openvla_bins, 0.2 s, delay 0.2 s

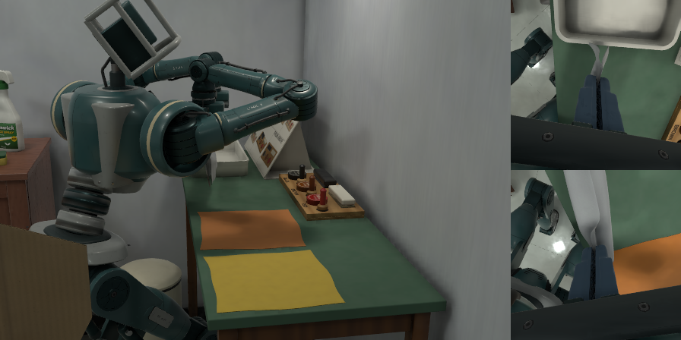R -143 -71 1656, -1 96 29, 100 0 2, 2. L -139 -127 1847, -2 96 29, 100 1 3, 2. Base. Camera 584, 1 -96 -29

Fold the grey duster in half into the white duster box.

128 128 128 128 128 128 4 128 128 128 128 128 128 0 128 128 128
